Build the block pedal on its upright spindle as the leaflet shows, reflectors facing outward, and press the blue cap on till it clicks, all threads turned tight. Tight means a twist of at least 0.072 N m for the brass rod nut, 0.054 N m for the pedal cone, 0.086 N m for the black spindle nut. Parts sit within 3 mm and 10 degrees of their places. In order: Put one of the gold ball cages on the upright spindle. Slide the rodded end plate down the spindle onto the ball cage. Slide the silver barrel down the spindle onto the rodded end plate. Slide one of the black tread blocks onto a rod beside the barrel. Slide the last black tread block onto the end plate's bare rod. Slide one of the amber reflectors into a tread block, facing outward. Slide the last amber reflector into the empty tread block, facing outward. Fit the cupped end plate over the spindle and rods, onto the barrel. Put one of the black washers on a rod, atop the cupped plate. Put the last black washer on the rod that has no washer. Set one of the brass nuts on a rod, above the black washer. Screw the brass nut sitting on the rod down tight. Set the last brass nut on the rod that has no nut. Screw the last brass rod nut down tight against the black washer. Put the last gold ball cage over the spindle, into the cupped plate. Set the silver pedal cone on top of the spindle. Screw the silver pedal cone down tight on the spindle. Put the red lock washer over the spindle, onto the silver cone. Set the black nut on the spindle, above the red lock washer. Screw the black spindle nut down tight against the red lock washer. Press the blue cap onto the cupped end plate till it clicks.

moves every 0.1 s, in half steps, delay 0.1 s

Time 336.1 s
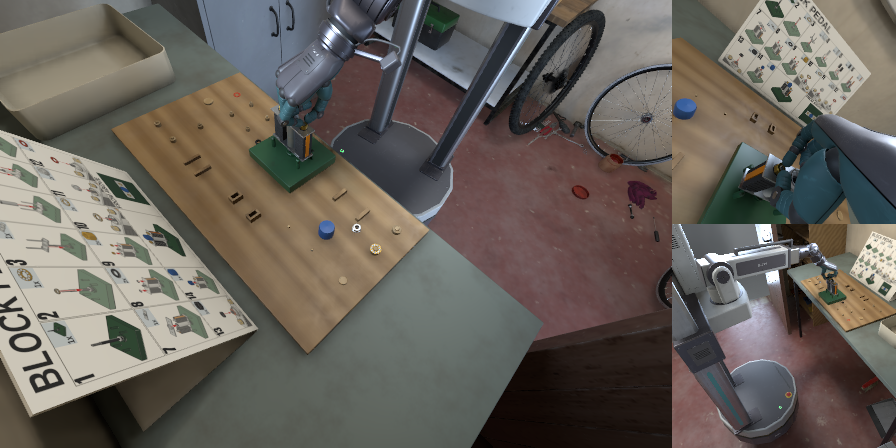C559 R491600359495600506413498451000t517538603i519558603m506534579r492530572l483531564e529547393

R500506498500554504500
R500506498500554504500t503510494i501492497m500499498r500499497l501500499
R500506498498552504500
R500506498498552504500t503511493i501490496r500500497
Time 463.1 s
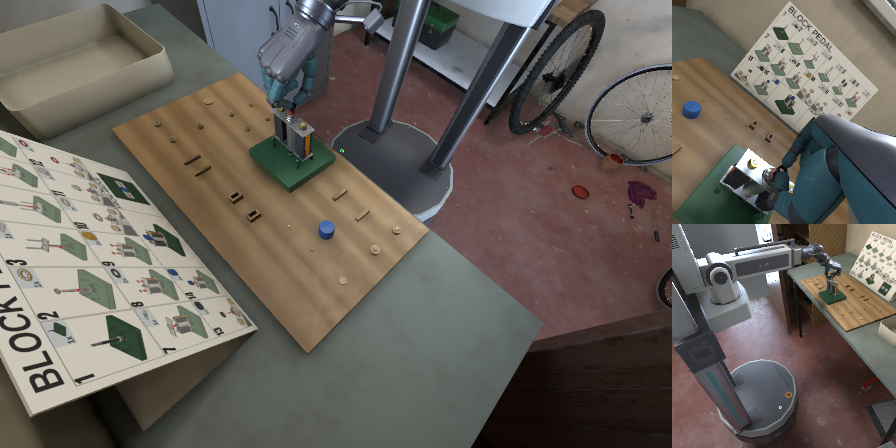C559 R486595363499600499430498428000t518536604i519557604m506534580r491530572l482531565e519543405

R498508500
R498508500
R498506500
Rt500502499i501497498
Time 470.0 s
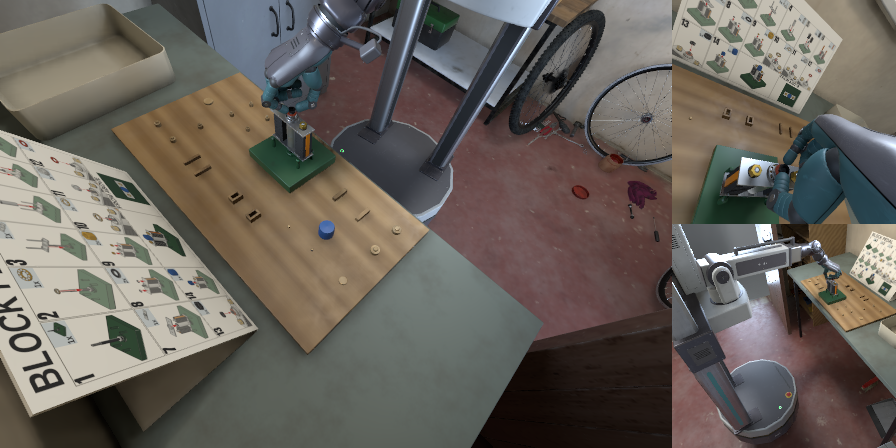C559 R486598363501600502414502449000t518535604i518561604m506535586r491531578l482532569e522544399

R494496500496444502500t500502498i501497498m500501500r500500499
R494498500498474500500t500504497i501494497m500499496r500499496l501499497
R496500498498490500500m500498496
R498502500498516498500t501506497i501496498m500498496r500499496l502499496
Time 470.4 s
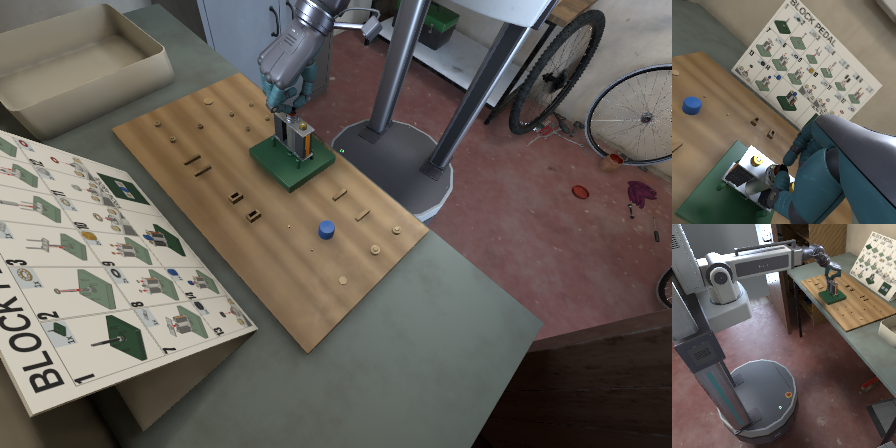C559 R486597363500600501430500428000t518536604i519558603m506535584r491531576l482532568e518544404

R500502500500558498500t501507497i501496498m500498496r500499496l502500496
R502502500500592498500t500508497i501495498m501498496r500499496l501500496
R502504498500610500500t500508496i501493497m501499496r500499496l501499496
R500504496502620500500m500499496r500499496l501499496
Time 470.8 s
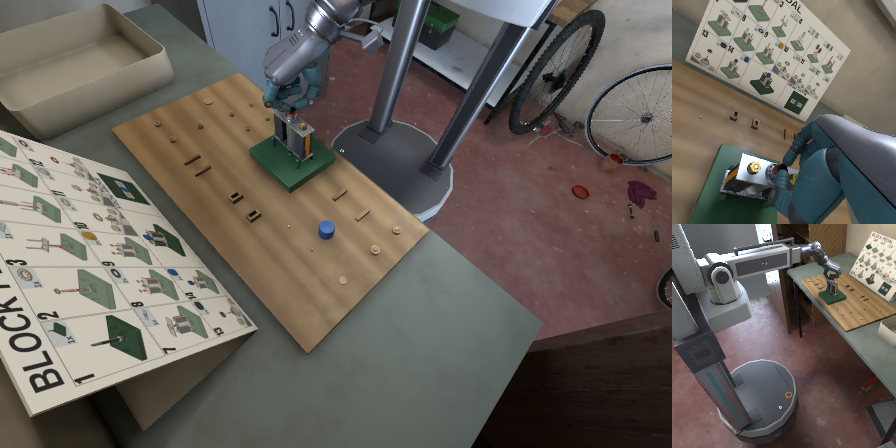C559 R487597364501600500403501477000t518537604i519559603m507533579r492530572l483531563e525544394

R500504496502622500500m500499496r500499496l501500496
R500504496502622500500m500499496r500499496l501500497
R500504496502622500500m500499496r500499496l500500498
R498504496502620498500t501506497i501495497m500500498l500500499
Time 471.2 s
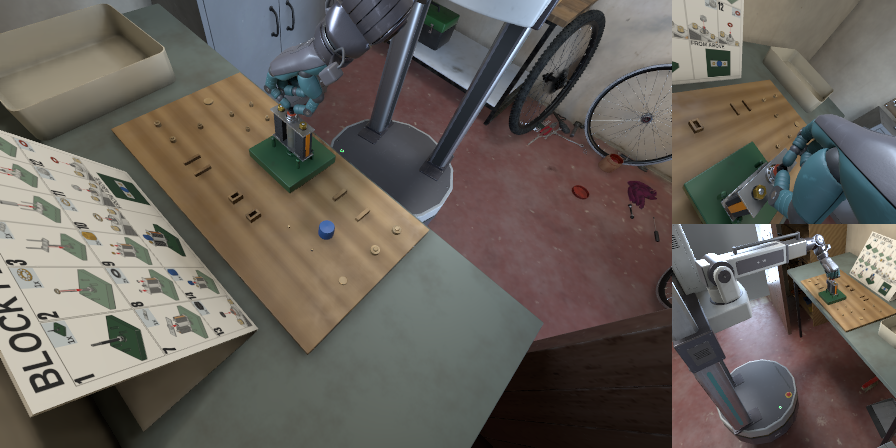C559 R487597363500600499421501562000t518537604i519558603m507532574r492529568l484531558e523544371

R498504496502620498500t500502499i500499499m500500501r500500501l500500501
R498504498502610498500t500499500i500501500m500501503r500501502
R498502498504566498500
Rt500498500m500500501
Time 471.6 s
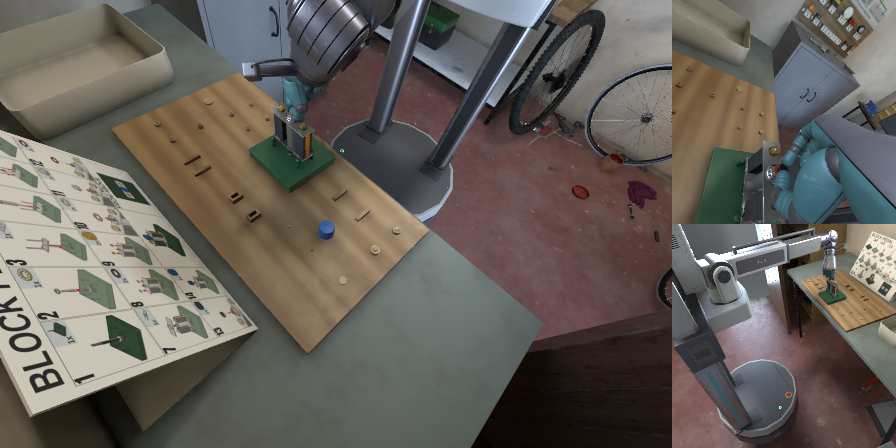C559 R487597363499600500481500598000t518536604i519559603m507532576r492529569l483531559e509544357

R498502500500504498500i499502501
Rt500497500i499503501
R498502500500490498500t500499500
R498502502500448500500
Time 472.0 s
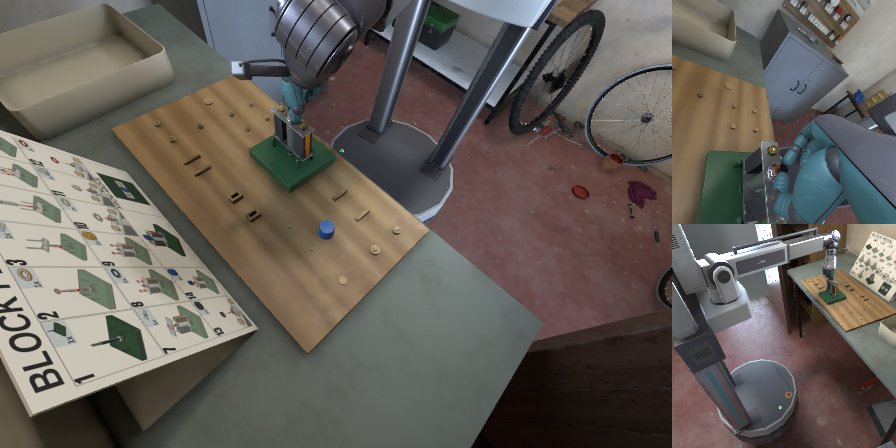C559 R487597363500600500480500598000t518534604i518561604m507532576r492529569l483531559e509545357

R498500502498408500500m500501503r500500502l500500502
R500498504498388500500
R498500502498382502500m500501503r500501503l500500504
R496500502498382502500m500501503r500501503l500500504
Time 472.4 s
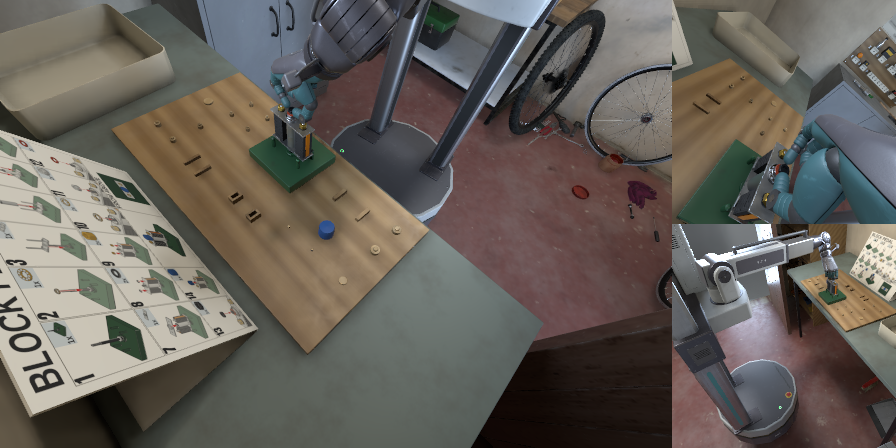C559 R487598363501600500419501559000t518534604i518562604m507533579r492529571l483531561e522544371

R496498502498382502500m500501503r500501503
R498498502498384502500l500500503
R498498502498384502500t500502500i500499500m499503506r499501504l499502507
R496498502496388502500t500505500i501496500m499503506
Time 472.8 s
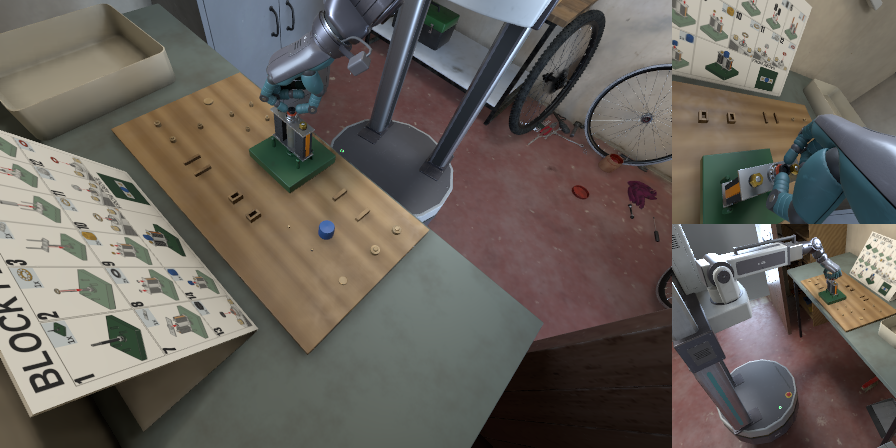C559 R487598363502600501402502478000t518534604i518562604m507534582r492530575l483531566e525544393

R494498500496396502500i500500501
R494498500496426502500t500500499i500499500
R494498500496460502500t500503498i500497498m500499498r500500498l500500499
R496500500496484500500m500498496r501499496l501499497
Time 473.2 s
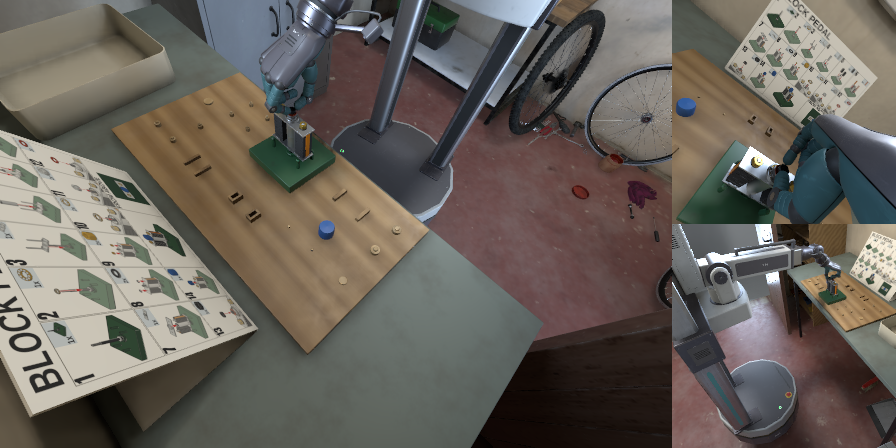C559 R486597363500600500428500430000t518536604i519561604m506536587r491531578l482532570e519544404

R498502500498500500500m500498496l501499496
R498502500500538498500t500505498i500497499m500498496r500499496l501499496
R500502498502578498500m500499496r500499496l501500497
R502504498502604498500t500505498m500499496r500499496l501500497
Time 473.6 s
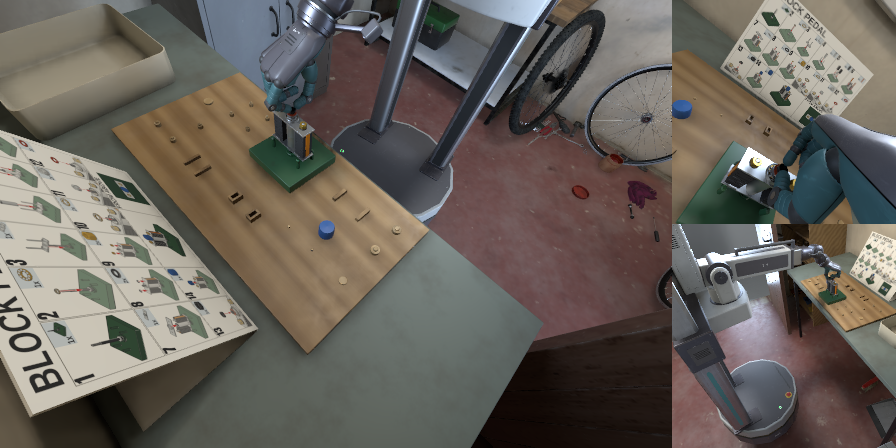C559 R486597364501600500413501450000t518537604i519559603m506534581r492530574l483531565e522544400

R500504498500614500500t501506497i501496498m500499496r500499496l501500497
R500504498502620500500t501506497i501495498m500499496r500499496l501500497
R500504496502620500500t501507496i501494497m501499496r500499496
R498504496502622500500t500508496m501499496r500499496l501500498
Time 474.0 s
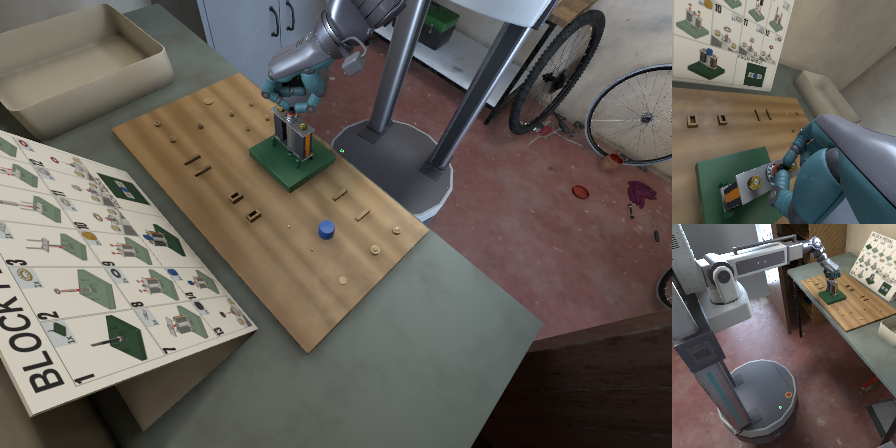C559 R487597363501600499405501532000t518537604i519558603m507533577r492529570l483531561e526544380

R498504496502622498500i501494497l500500498
R498504496502624498500t500504498i500497499m500500499r500500499l500500499
R498504496502622498500t501500500i501500500m499501502r500501502l500500501
R498502498504592498500t500499500i500501500
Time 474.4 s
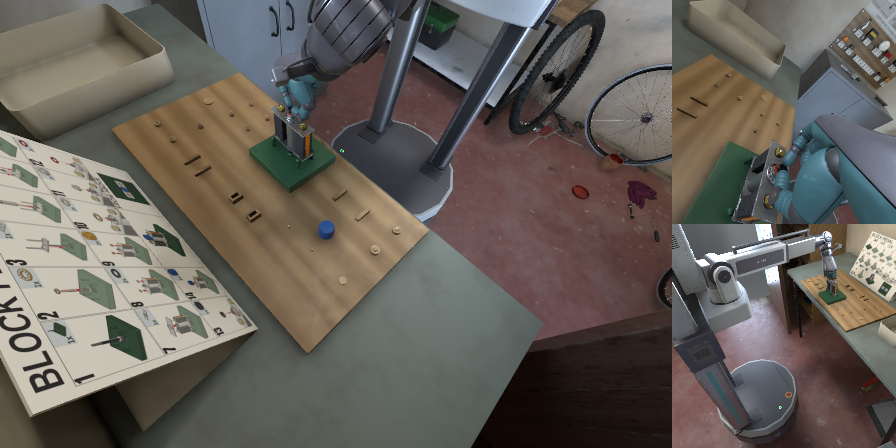C559 R487597363500600498465501594000t518537604i519558603m507532575r492529568l483531559e513544360

R498502498504542496500
Rt500498501i499502501m500500501
R498502500500502498500t500497500i499502501
Ri499503501
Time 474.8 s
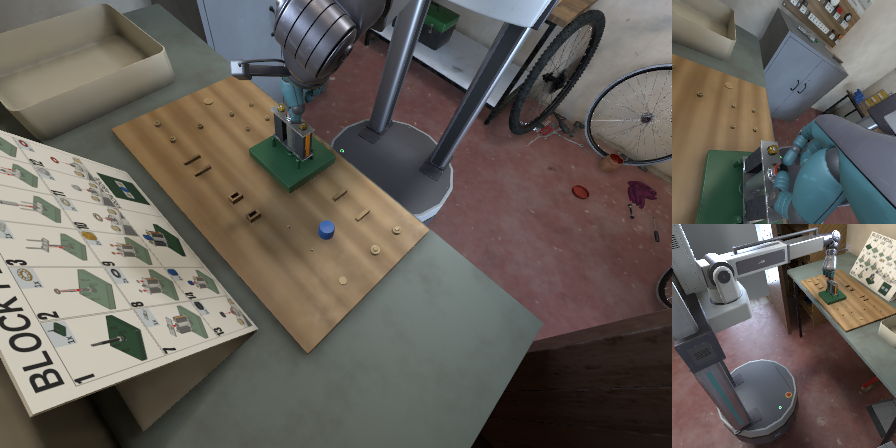C559 R487597363501600500483500599000t518535604i519560603m507533577r492529570l483531560e508545357

R498500500500500500500t500499499i500501500
R498500502500470500500i500501500
R498500502500424502500m500500502r500500501l500500502
R498500504500394502500m500501503r500501503
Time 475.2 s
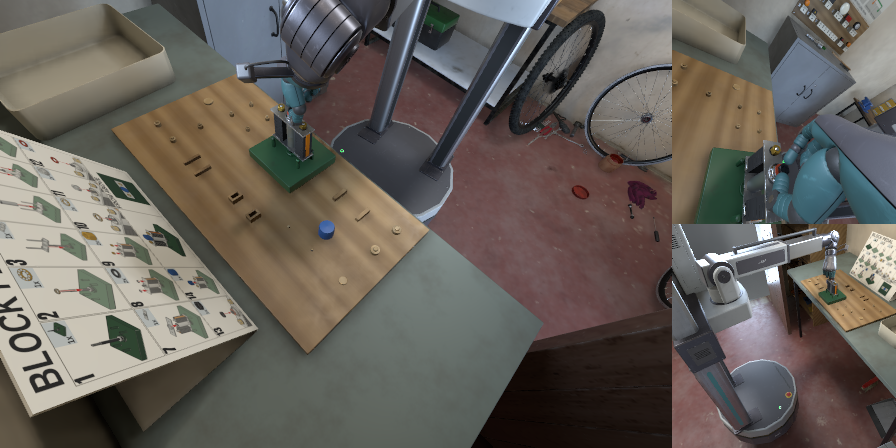C559 R487598363501600500460500591000t518534603i519562603m507533577r492529570l483531561e513545360

R500500502500384502500t500500501i500500501m500501503r500500504l500499505
R498500502500382502500m500501503r499500504l500500505
R496498502498382502500m500501503r499501505l499502507
R496498502498382502500m500501503r500501503l500501503
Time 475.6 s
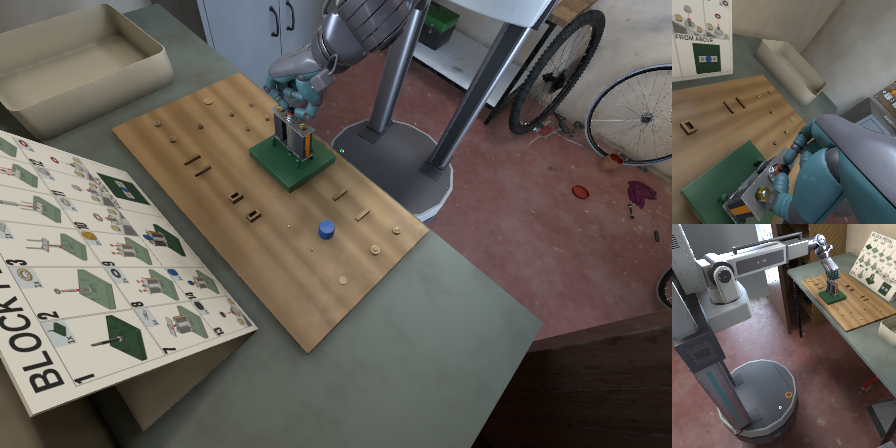C559 R487598363501600501405501530000t518534604i519562604m507534581r491530575l483531566e525544379

R496498502498382502500m500502506r500501502l499502505
R498498502498386502500t499504500i500497500r500501501l500501503
R496498502498388502500t499505500i500495499
R496498500496408502500t500505500i499500500
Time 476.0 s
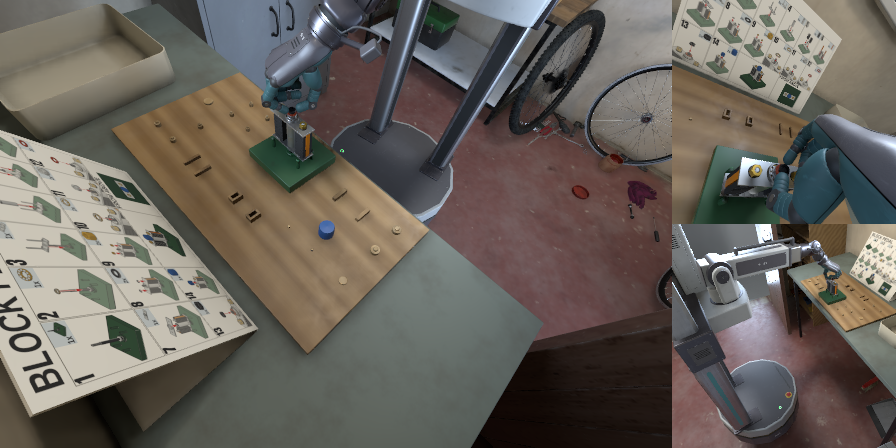C559 R486598363501600502414501449000t517536605i518561605m507536586r491531578l482532570e522544400

R494498500496444502500t500500499i500498499
R496500500496474500500t501503497i501497498m500500498r500499497l501500498
R496502498498490500500m500499496r500499496l501499497
R498502500500516500500t501504498i501496498m500498496l501499496
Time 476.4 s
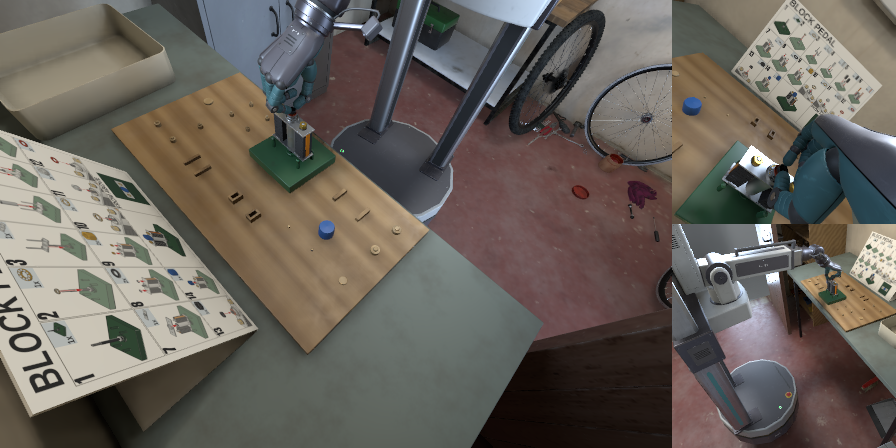C559 R486597363500600500430500428000t518536604i519558603m507536585r491531577l482532568e518544405

R500502500500560498500m500498496r500499496l501499496
R502502498500592498500t500505498m500498496r500499496
R502502498500610500500i500496499m500499496r500499496l501500497
R500502498500618500500t500505497m500499496r500499496
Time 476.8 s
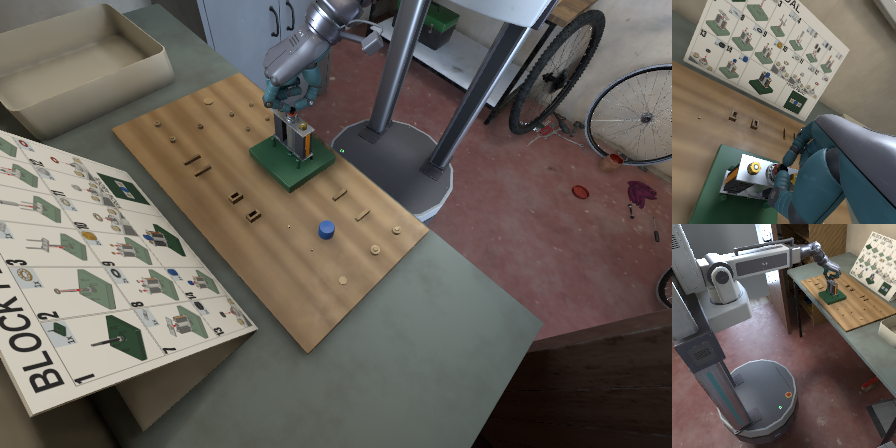C559 R486597364501600499402501478000t518537604i519558603m507533580r492530573l483531564e526544394

R500504498502620500500t501506497i501495498m500499497r500499496l501500497
R500504496502620500500t500507496i501494497m500499496r500499496
R500504496502622498500t500508496r500499496l501500497
R498504496502622498500t500506497i500495498l500500499
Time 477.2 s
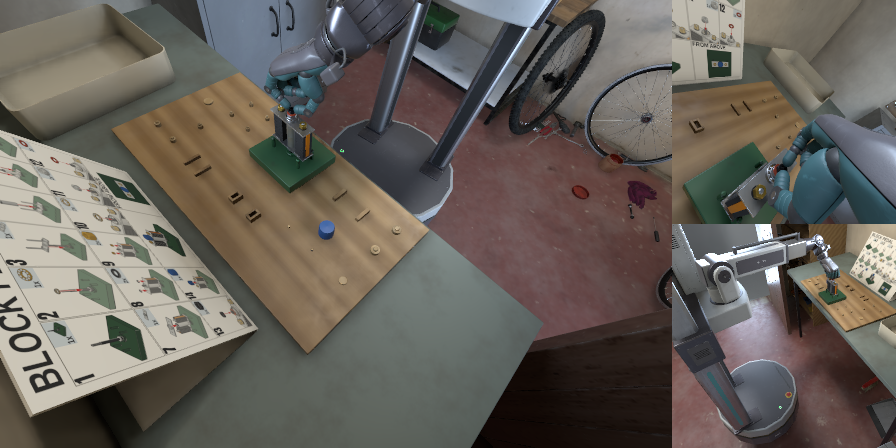C559 R487597363500600499421501561000t518537604i519558603m507532576r492529569l483531561e523544372

R498504496502622498500t500502499i500499499m500500501r500500501l500500501
R498504496502612498500t500499500i500501500m500500502
R498502498502568498500
R498502500t501498500
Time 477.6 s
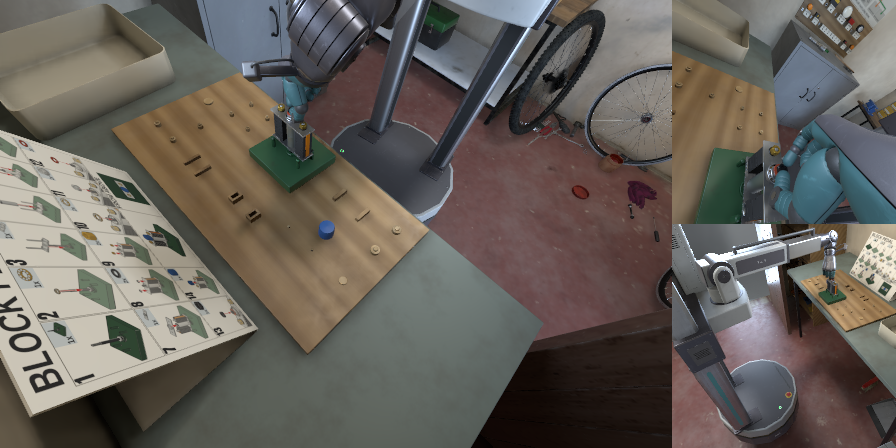C559 R487597363499600500481500598000t518536604i519559603m507532577r492529570l483531561e509545357

Ri500502501
R498502500500500498500t501496500i500503501
R498502500500490498500t500498500
R498502500500448498500t500499500i500501500
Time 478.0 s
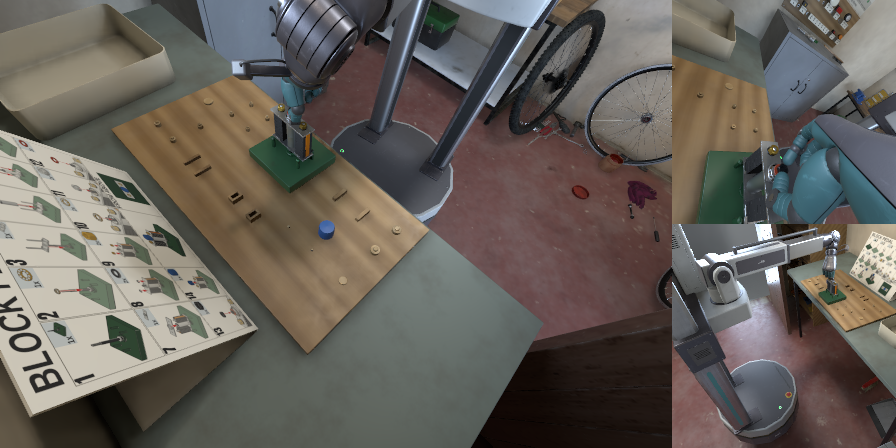C559 R487598363500600500480500598000t518533604i519561604m507532577r492529570l483531561e509545357

R498500502498408498500m500501504r500501503l500500502
R498498504498388500500m500502505l500500504
R498498502500382502500t499501500
R498500502500384502500r500501502
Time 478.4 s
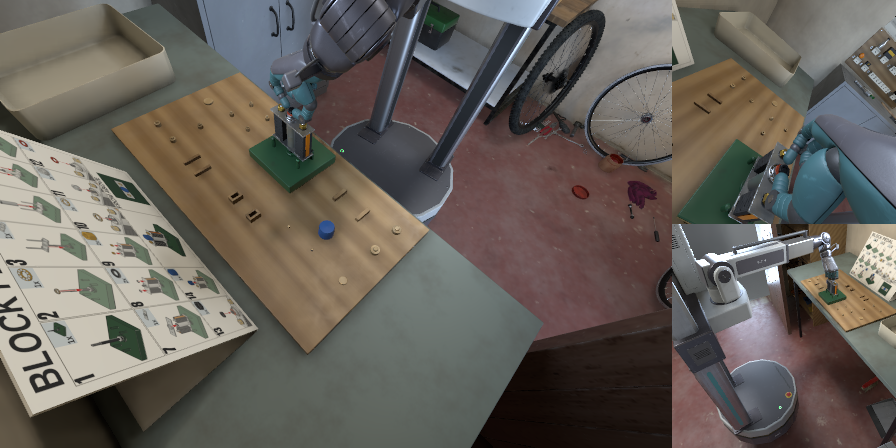C559 R487598363502600500419501559000t518533604i519562604m507534581r492530573l483531564e522544371

R498500502498384502500m499501503r500501503l500501502
R496498502496382502500m499502504l500501502
R496498500496384502500t500502500i500499500m499502505r499501504l499502506
R496498500496388502500t500505500i500496500
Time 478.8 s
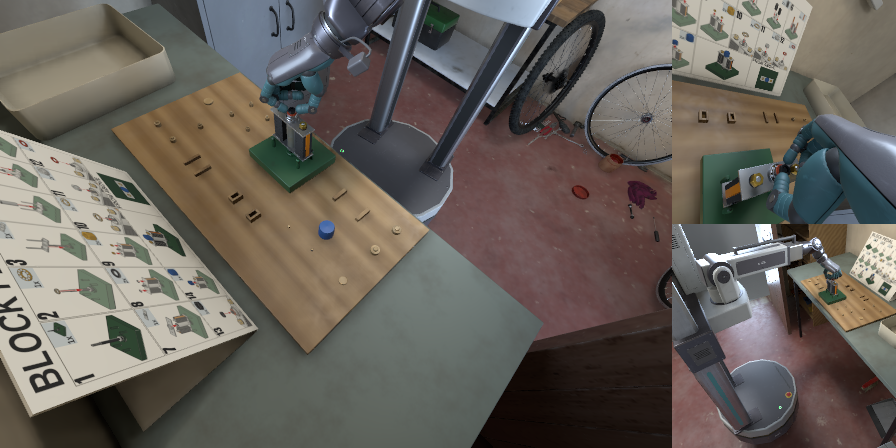C559 R486598363502600501402502478000t517534604i519561604m506536585r492531576l482532567e525544393

R496498502496394502500
R494498502496426502500t500500499i499500500
R494498500496460502500t500503497i500498498m500499498r500499497l501500499
R496500498498484500500m501498496r501499496l501499497
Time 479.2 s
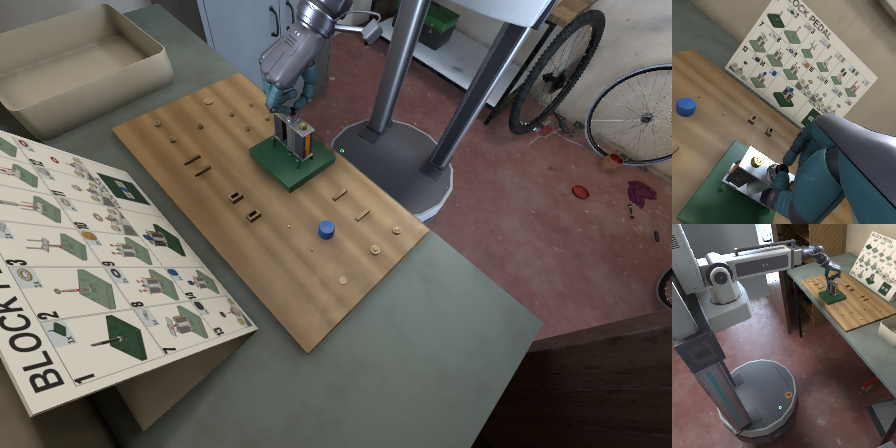C559 R486597363500600500429500430000t518535604i519560604m506536587r491531579l482533570e519544404

R498502500498500500500t501505498i501497498l501499496
R498502500500538498500i501497499m500498496r500499496l501499496
R500502500500578498500t500506498i500496499m500498496r500499496l501499496
R500502498502604498500i500495498m500498496r500499496l501500496
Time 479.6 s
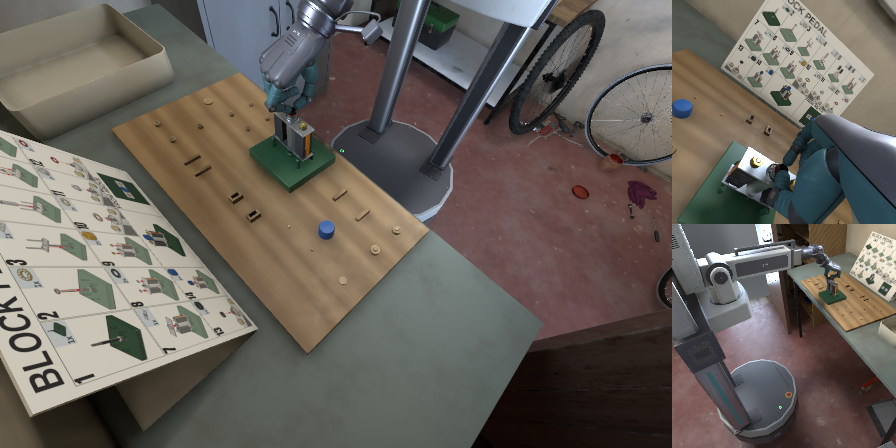C559 R486597363501600500413501450000t518537603i519558603m506533582r492530574l483531565e522544400

R500502498502614500500t500507497i501494498m500499496r500499496l501500496
R500504498502620500500t500508496i501493497m500499496r500499496l501500496
R500504498502622500500m500499496r500499496l501500496
R500504496502622500500i501493496m500499496r500499496l501500497
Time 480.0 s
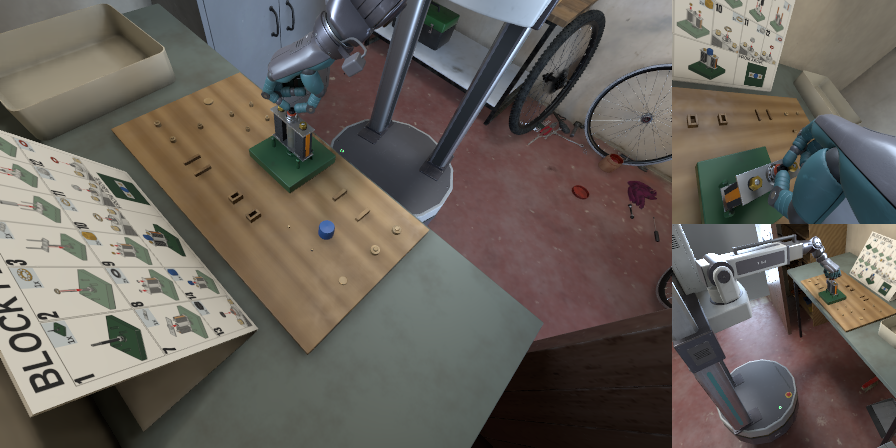C559 R487597363501600499405502532000t518537604i519558603m507532577r492529569l483531560e525544380

R500504496502622500500
R498504496502624498500t501504498i501497498m500500499r500500499
R498504496502622496500t500499500i500499500m500501502r500501502l500500502
R498504498504590498500i500501500
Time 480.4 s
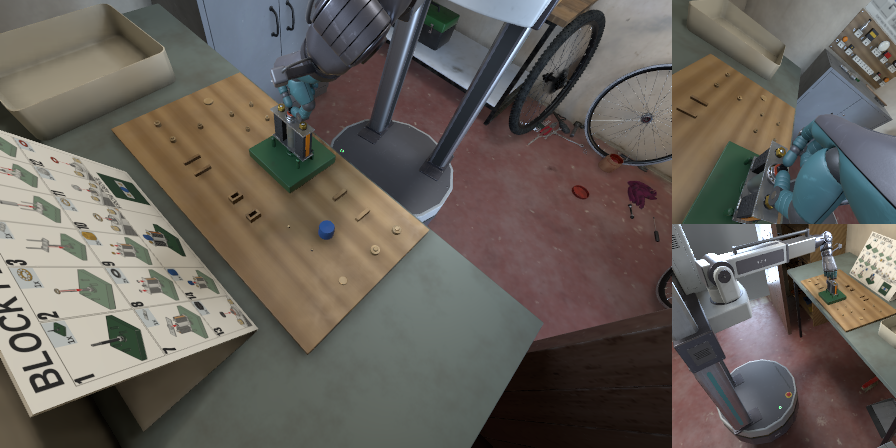C559 R487597363500600498465502594000t518537604i519558603m507532575r492528568l484531559e512544360

R498502498504542498500m500500502
Rt500498500i499502500m500500501
Rt500497500i499502501
Rt500498500
